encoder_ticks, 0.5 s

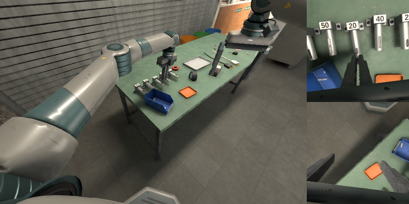R joints 107 32 -89 85 -76 101 -126, 657 -192 276, 0 0 -100, 0 100 0, 128. L joints 92 7 -93 39 89 -89 -93, 817 121 99, 4 7 -100, 81 -58 -1, 7. Torso joints 639. Camera 135 20 565, 67 18 -72, 25 -97 0
3266,2414,1034,3016,1178,3197,618,128,3089,2124,986,2495,3056,1033,992,7,639

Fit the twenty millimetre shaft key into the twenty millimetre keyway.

3266,2414,1034,3016,1178,3197,618,128,3092,2138,949,2561,3002,1054,1048,0,639
